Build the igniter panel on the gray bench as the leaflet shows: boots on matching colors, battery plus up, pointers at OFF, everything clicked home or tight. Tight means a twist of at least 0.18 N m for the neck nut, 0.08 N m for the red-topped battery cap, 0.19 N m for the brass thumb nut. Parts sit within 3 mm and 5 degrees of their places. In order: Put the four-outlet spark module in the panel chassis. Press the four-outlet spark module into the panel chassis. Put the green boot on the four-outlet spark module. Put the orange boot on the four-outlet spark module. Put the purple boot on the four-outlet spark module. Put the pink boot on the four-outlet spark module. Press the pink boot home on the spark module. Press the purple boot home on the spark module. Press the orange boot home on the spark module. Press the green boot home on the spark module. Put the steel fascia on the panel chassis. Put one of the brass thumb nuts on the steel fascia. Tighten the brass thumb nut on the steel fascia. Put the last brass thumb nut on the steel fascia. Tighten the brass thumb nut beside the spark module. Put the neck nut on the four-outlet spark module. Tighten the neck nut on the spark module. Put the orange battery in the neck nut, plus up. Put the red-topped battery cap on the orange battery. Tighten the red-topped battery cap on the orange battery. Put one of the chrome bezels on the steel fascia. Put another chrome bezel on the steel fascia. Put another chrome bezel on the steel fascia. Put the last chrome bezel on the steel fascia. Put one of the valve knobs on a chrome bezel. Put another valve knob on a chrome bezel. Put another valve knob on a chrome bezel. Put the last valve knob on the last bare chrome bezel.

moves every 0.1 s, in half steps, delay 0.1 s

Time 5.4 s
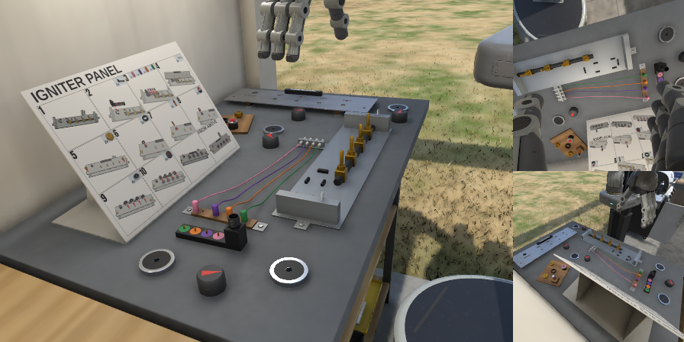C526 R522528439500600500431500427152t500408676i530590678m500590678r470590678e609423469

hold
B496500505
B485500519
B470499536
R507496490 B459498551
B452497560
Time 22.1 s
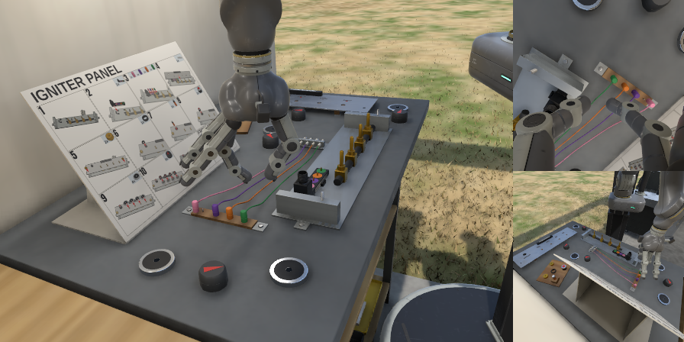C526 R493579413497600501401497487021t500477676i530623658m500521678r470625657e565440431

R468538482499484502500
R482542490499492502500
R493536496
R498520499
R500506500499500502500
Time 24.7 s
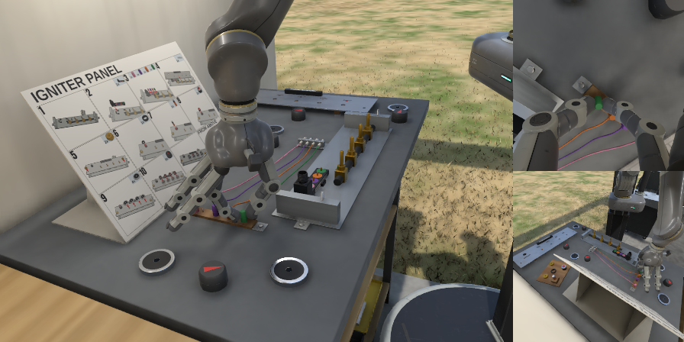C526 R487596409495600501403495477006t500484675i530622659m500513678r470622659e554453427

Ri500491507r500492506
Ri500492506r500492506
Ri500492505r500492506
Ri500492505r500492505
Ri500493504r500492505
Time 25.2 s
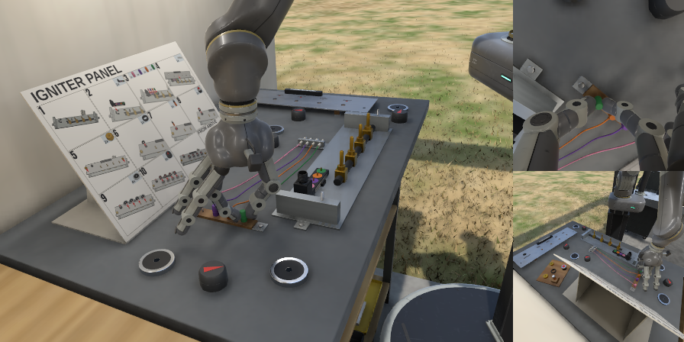C526 R487596409495600501403495477005t500485675i530609669m500513678r470611668e554453427

Ri500492504r500493504
R500498500i500493504r500492504
R500490500i500493503
R500480500i500494503r500494503
R503464503500496500500r500494502
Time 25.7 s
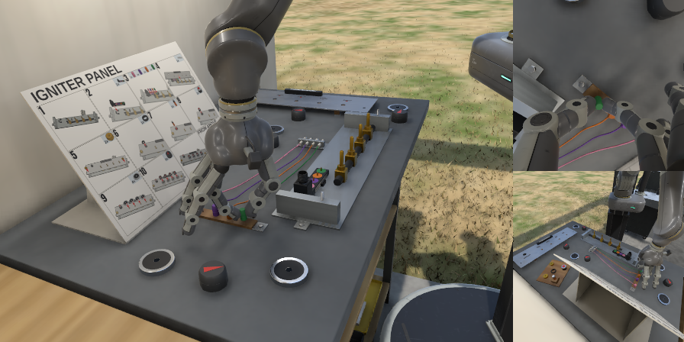C526 R487594409495600501403495477005t500485675i530598675m500513678r470600674e554453427

R508452507500492500500
R519452518501480498500
R530460530501466498500
R544476547501450496500
R559488560501434496500
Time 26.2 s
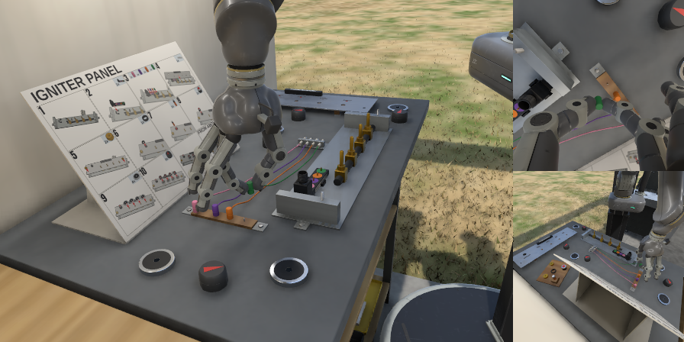C526 R492583414495600500410495457005t500485675i530595676m500513678r470594676e561444433

R567496567501426496500
R569500569501422496500
R569502569501420496500
R568500571501422496500
R567500569499426498500
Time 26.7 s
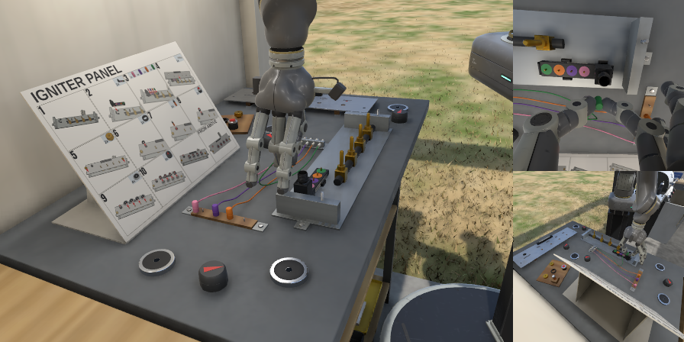C526 R511582433497600499462498407005t500485675i530595676m500513678r470594676e570436450

R564500564499430498500
R553500554501440498500
R542502540501452498500
R528512525501470498500
R514520515501484498500
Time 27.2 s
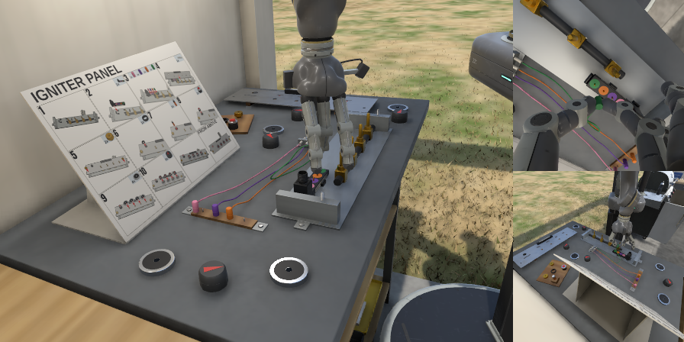C526 R526582447499600498519498402005t500485675i530595676m500513678r470594676e579431464

R505516506
R499506502
R500502500
hold
hold
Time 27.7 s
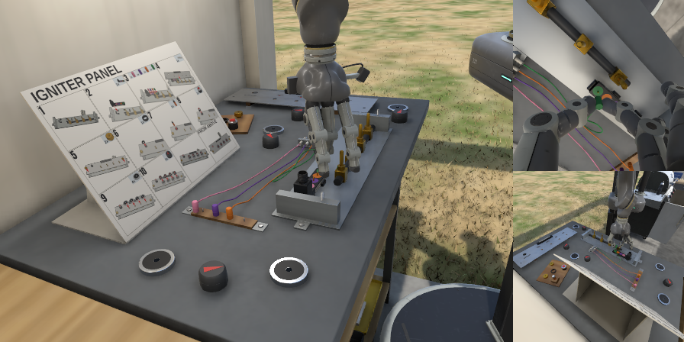C526 R527585448500600498523498403005t500485675i530595676m500513678r470594676e577432465

hold
R499510502494500494500
R499520502491498489500
R497524503492498491500
R499520502
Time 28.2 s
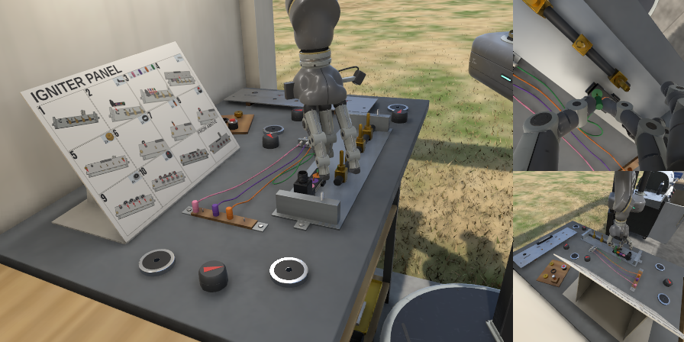C526 R527588449505600494524493403005t500485675i530595676m500513678r470594676e574435469

R502514499
R500510500
R498510499
R500512500
R502518501
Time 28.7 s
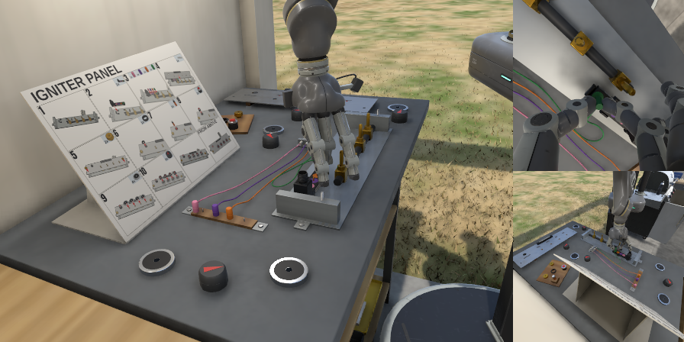C526 R527592448506600493524492403004t500485675i530595676m500513677r470594676e571438471

R502522501
R502520501
R502512501
R502506499
R502500501
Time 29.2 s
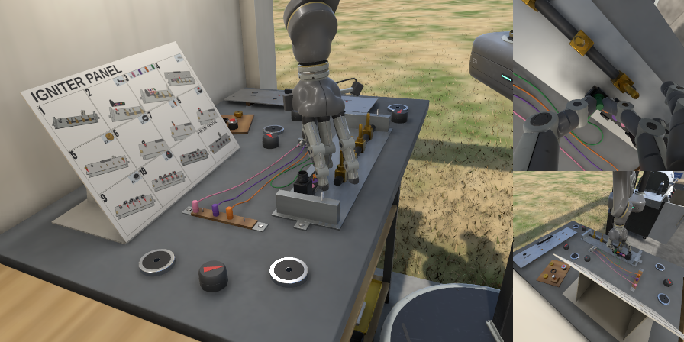C526 R527593449505600493524492403004t500486675i530595676m500514678r470594676e570439471

R502500501
hold
hold
Rt500523489i500502499m500463479r500503499
Rt500511495i500514493m500480490r500515493
Rt500496500i500517491m500500499r500524486
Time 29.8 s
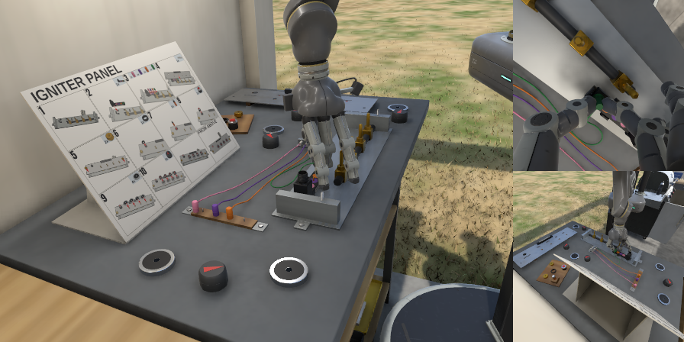C526 R527593449506600493524492403005t500485675i530596676m500514678r470596675e570439471

Rt500491501i500519488m500508500r500521487
Rt500490501i500513491m500509500r500516489
Rt500491501i500510492m500508501r500510492
Rt500497501i500509492m500503501
hold
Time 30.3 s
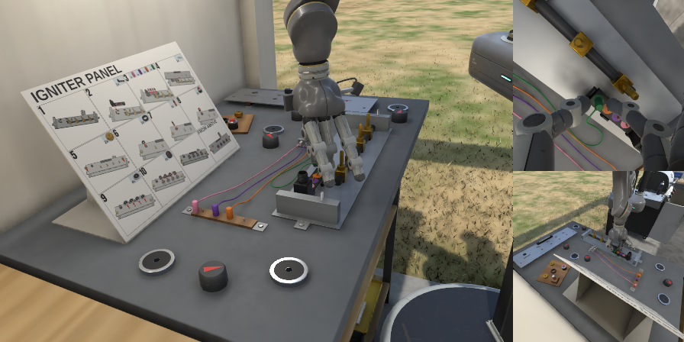C526 R527593449506600493524492403024t500475676i530619662m500522678r470623659e570439471

R500498500t500501500m500499500
R500494500
R498480499500502500500
R497460497
R488454490502512501500
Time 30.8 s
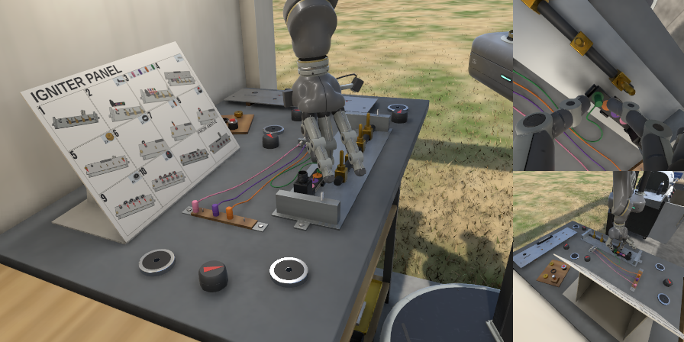C526 R527590448506600493523492403023t500476676i530624657m500522678r470625657e571438471

R473460479502526499500
R452476460504542499500
R433492446504560499500
R423500439504570499500
R417500437504574501500
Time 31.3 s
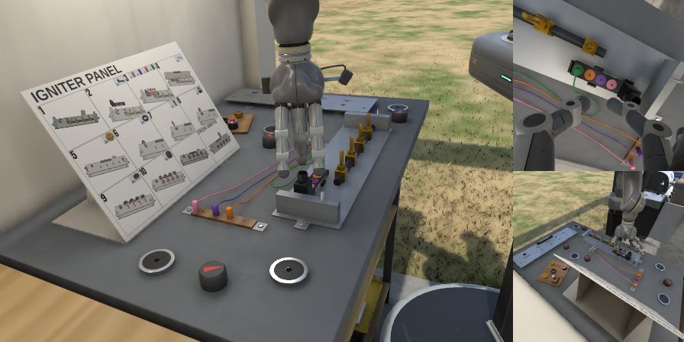C526 R514583439503600494483495402023t500476676i530625657m500522678r470625657e571436462

R417500435505574504500
R418500433503574503500
R420500434503574503500
R422500441503570505500
R432502448501560504500
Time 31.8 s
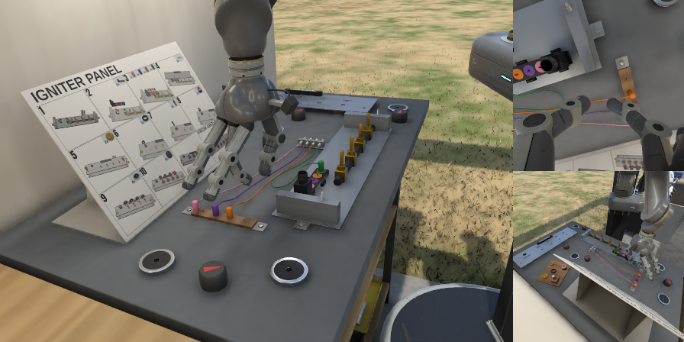C526 R491583421499600497422498437023t500476676i530625657m500522678r470625657e560444444

R448508459501548504500
R465518472501532504500
R479530485499516504500
R491528495499506502500
R498514501499502502500
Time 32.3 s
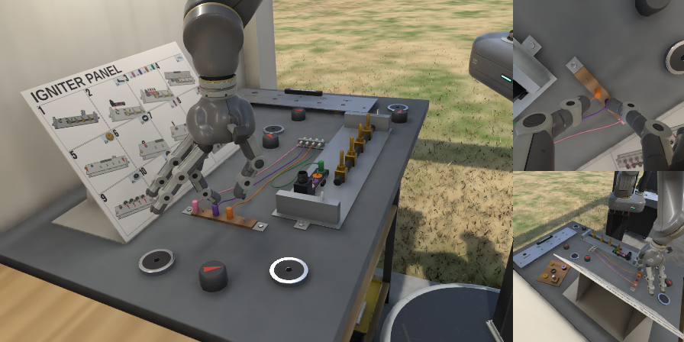C526 R480588412497600499406496466023t500476676i530625657m500522678r470625657e554452433

hold
hold
hold
R499508502498512499500
R501516502496522499500
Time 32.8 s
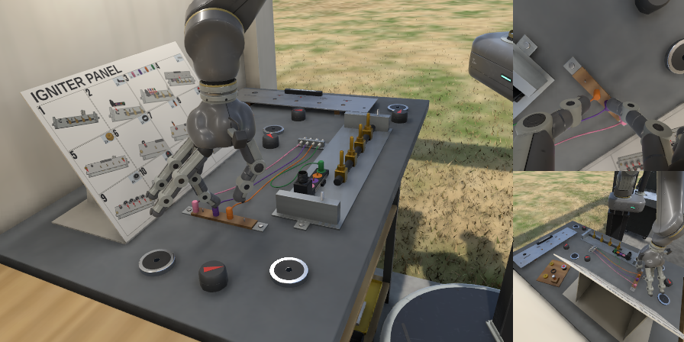C526 R480589412496600498405495468023t500476676i530625657m500522678r470625657e553453433

R502524501496514499500
R500528500498504499500
R500524500
R500514500
hold
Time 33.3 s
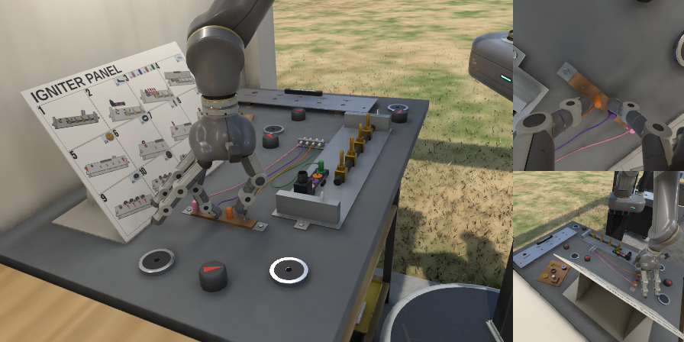C526 R480595413496600497403496477023t500476676i530625657m500522678r470625657e551456433

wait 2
Rt500506500m500495500
hold
Rm500495500
Rt500506500m500494500
Rt500506500m500495500
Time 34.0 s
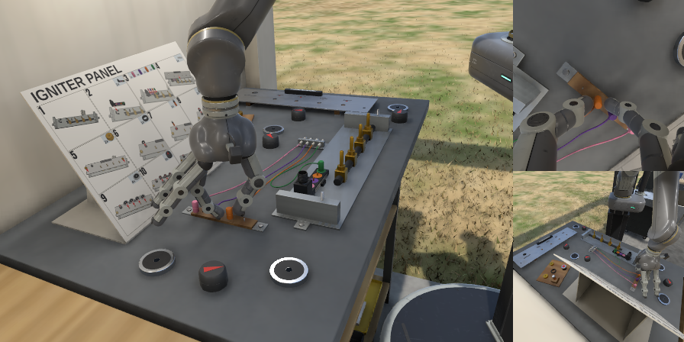C526 R480595413496600497403496477013t500481676i530625657m500518678r470625657e550457433

Rt500503500m500494500
R500502500t500506498i500499501m500491497r500499501
Rt500517492i500495504m500475488r500494505
Rt500527486i500493506m500461477r500493506
Rt500529484i500492506m500458474r500492506
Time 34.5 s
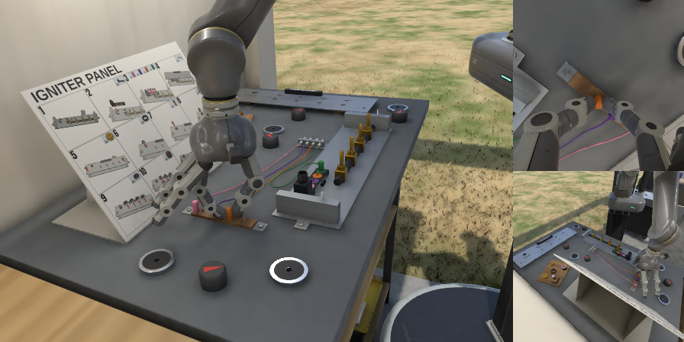C526 R480595413496600497403496477006t500484676i530623658m500514678r470623658e550457433

Ri500492506r500492506
Rt500528486i500492506r500492506
Ri500492505r500492505
Ri500492505r500492505
Ri500492505r500492505
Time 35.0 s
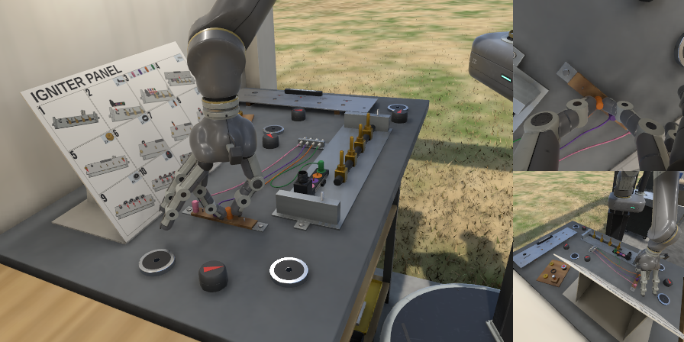C526 R480596413496600497403496477004t500486675i530611667m500514678r470611667e550457433

Ri500492505r500492505
R500494500i500492504r500492505
R500486500i500492504r500493504
R501472502500498500500i500493504
R505456504500494500500
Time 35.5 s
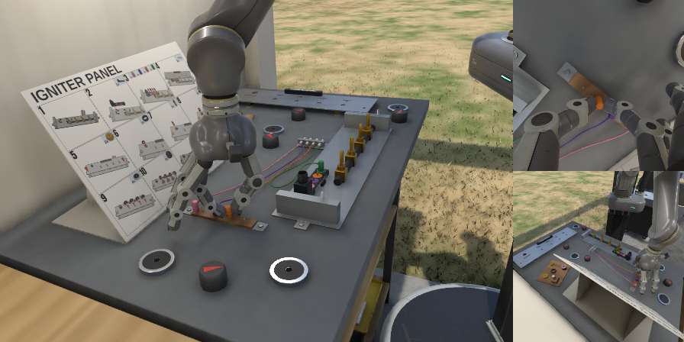C526 R480594413496600497403496477004t500486675i530599674m500514678r470599675e551456433

R514450510500484500500
R526454518502468501500
R541466529502448501500
R557480540502428499500
R568492550504414499500
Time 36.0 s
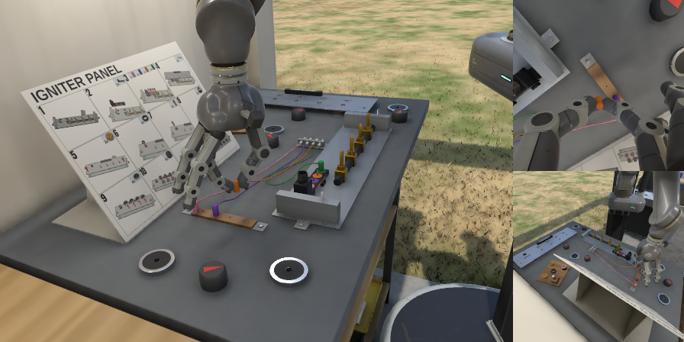C526 R486583417496600497412495453004t500486675i530595676m500514678r470597676e558446439

R574498552502408499500
R578500553502404499500
R577500555502404499500
R576500553502406499500
R572500551501410498500
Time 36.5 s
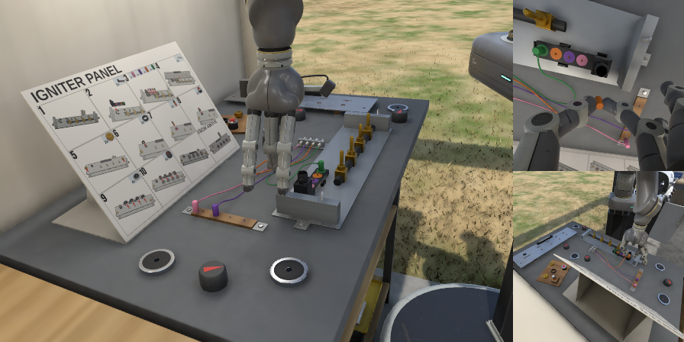C526 R506582431498600497481497402004t500486675i530595677m500514678r470597676e568437454

R564502545501418498500
R553502537501432498500
R538506526501452498500
R522516517501472498500
R512518508501486498500
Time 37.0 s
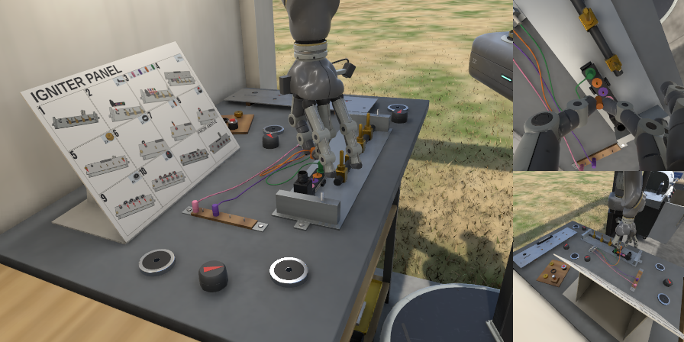C526 R523582442501600498550498413004t500486675i530595677m500514678r470597676e576433465

R503512503
hold
R500502500
hold
hold
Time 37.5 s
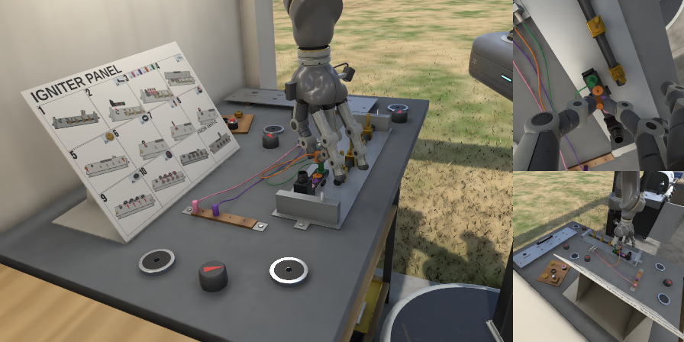C526 R524585443502600498555497417004t500486675i530595677m500514678r470597676e575434467

hold
R499510502498500487500
R497520503493500475500
R494524505493500481500
R498520501
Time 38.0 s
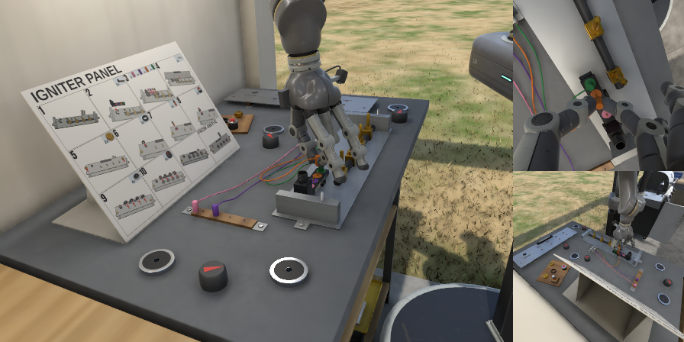C526 R524588443513599495554489417004t500486675i530595677m500514678r470597676e570439470

R502512499
R500510500
R499512502
R500512500
R501516498
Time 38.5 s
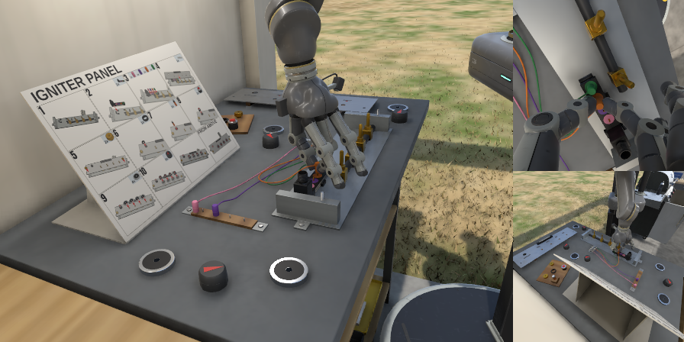C526 R524591444514599494554488417004t500486675i530595677m500514678r470597676e566443472

R501524498
R502524501
hold
R506504502t500520489m500468479r500499500
R504496501t500516492i500501499m500471484
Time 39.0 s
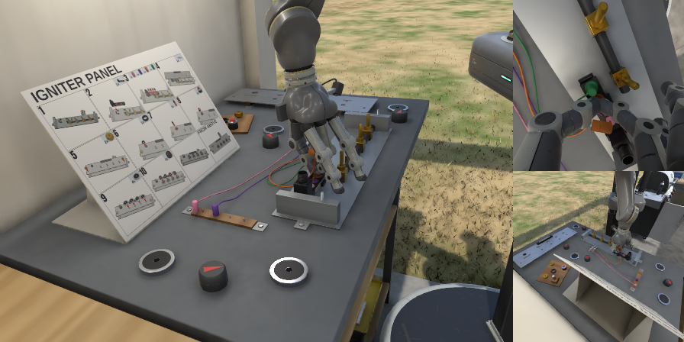C526 R524594443514599494554488417000t500493673i530595677m500506675r470597676e565444472

R502496501t500496502i500529481m500501501r500527481
Rt500498501i500527483m500498500r500525484
Rt500498502i500524483m500505502r500524484
Rt500501500i500508494m500496499r500508494
Rt500503499i500499500m500494498r500499501
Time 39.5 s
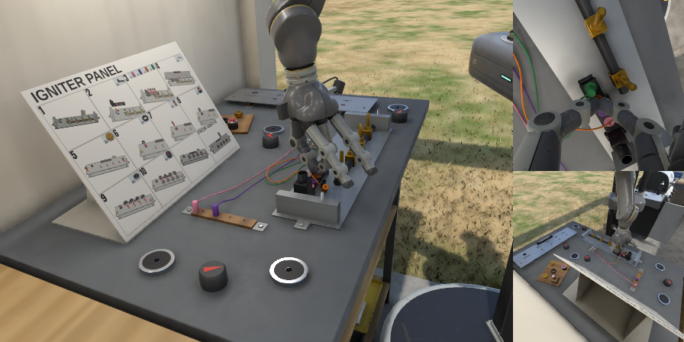C526 R524593444514599494554488417000t500490675i530622659m500510677r470622659e565444472

Rt500504498i500495504m500491496r500495504
Rt500505498i500494505m500490496r500494505
Rt500506498i500495504m500489496r500494504
Rt500506497i500495504m500488495r500495504
Rt500504499i500492506m500493498r500492506
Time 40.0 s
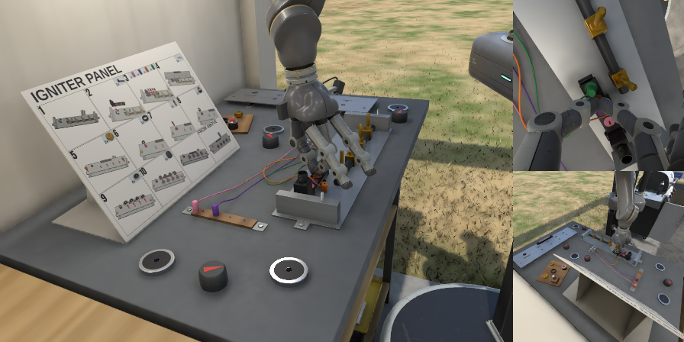C526 R524593443514599494554488417000t500490675i530617664m500508677r470616664e565444472

Rt500501500i500492505m500498499r500492505
Rt500500499i500494504m500499499r500494504
Rt500500499m500498499
Ri500501500r500501499
Rt500501500i500501499
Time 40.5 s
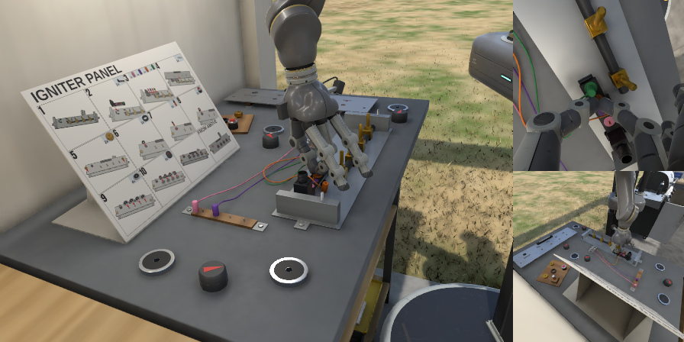C526 R524593443514599494554488417000t500489675i530608669m500509677r470608669e565443472

Ri500501499r500502499
hold
Ri500501499
hold
Rm500497499
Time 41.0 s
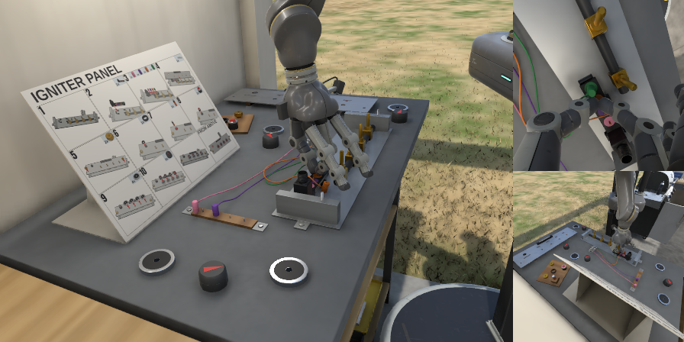C526 R524593443514599494554488417000t500488675i530609668m500509677r470610668e565443472

Rt500502500i500501500
hold
hold
Rt500502499
hold
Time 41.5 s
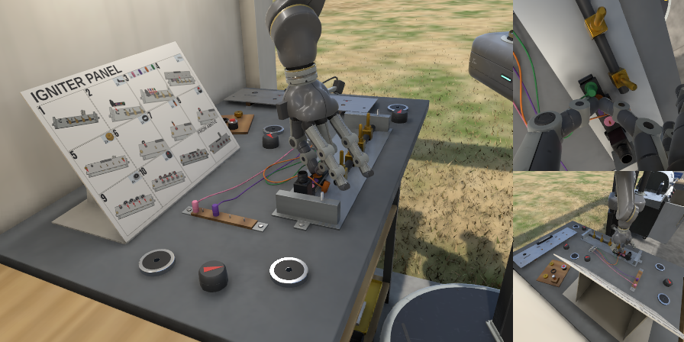C526 R524593444514599494554488417000t500489676i530611668m500509678r470610668e565443472

hold
hold
hold
hold
hold
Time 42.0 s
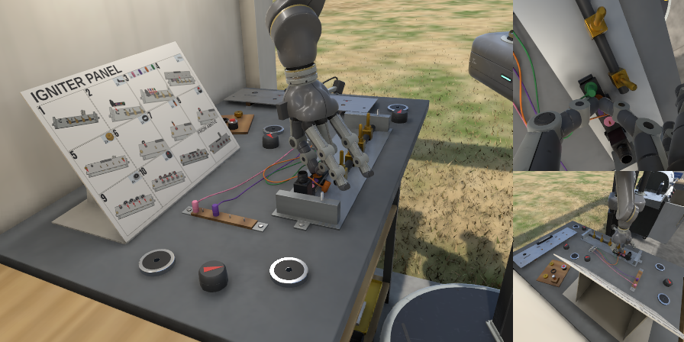C526 R524593443514599494554488417000t500489675i530611668m500509678r470610668e565443472

hold
hold
hold
hold
hold
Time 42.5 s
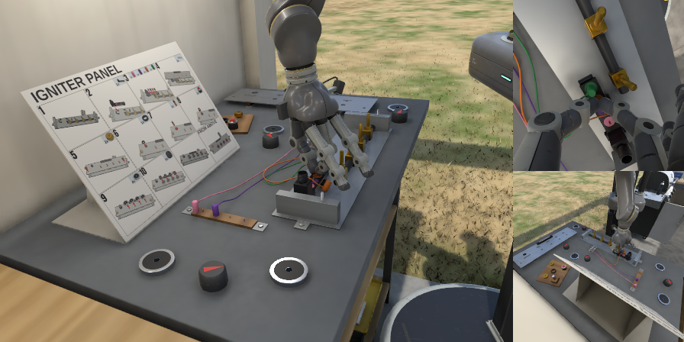C526 R524593443514599494554488417000t500489675i530611668m500509678r470610668e565443472

hold
hold
hold
hold
hold
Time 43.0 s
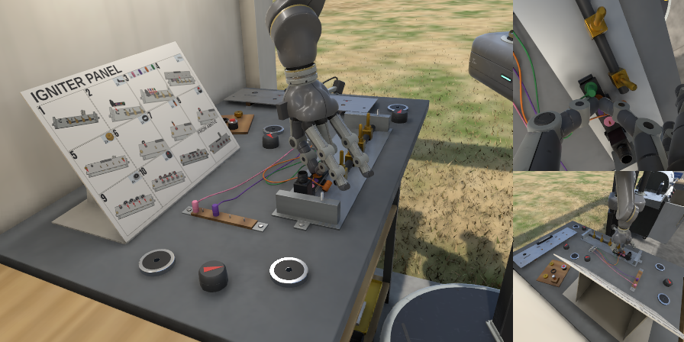C526 R524593443514599494554488417000t500489675i530611668m500509678r470610668e565443472

R500492500i500500499
R500484500t500499500i500503497m500500499r500503497
R501472498502504501500t500492500i500509493m500507500r500509493
R502464492501508502500t500487501i500512491m500512501r500514489
R508472481505522506500m500512501
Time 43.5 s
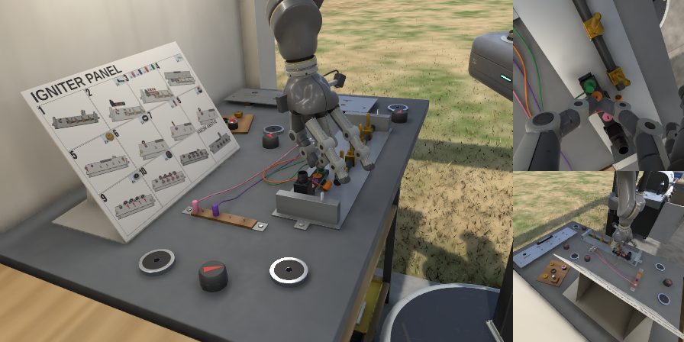C526 R524588443513599495553489416003t500486675i530615664m500512677r470615664e568441471

R513484472508536509500i500507494
R511490466509540511500t500496500
R511492466507540512500
R510496474505534510500
R508498481504524507500
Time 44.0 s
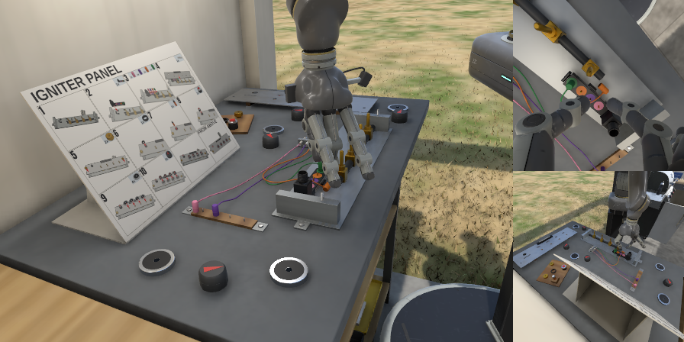C526 R527585435502600499522498402023t500476676i530624657m500522678r470624657e574433460

hold
R501498496500502500500
hold
hold
R495488503500510500500t500504500m500496500
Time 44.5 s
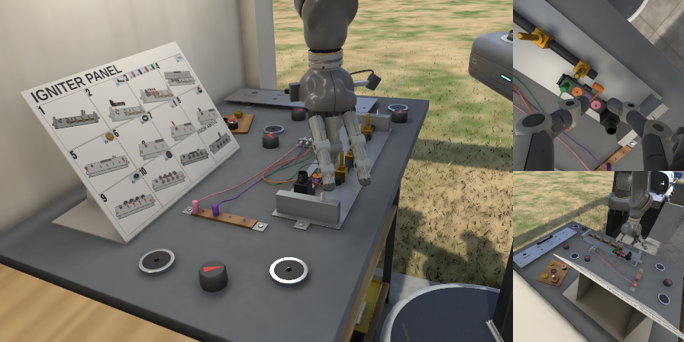C526 R527584433500600500514500401024t500475676i530625657m500522678r470624657e575432455

R485478508500526500500t500507498i500498502m500490497r500499501
R473484515500550500500t500503500i500500501m500497500r500501500
R461498519500570500500t500508497i500498502m500489496r500498502
R454508519500580500500t500515494i500494505m500478490r500494505
R454512521500580500500t500499501i500501499m500503501r500500499
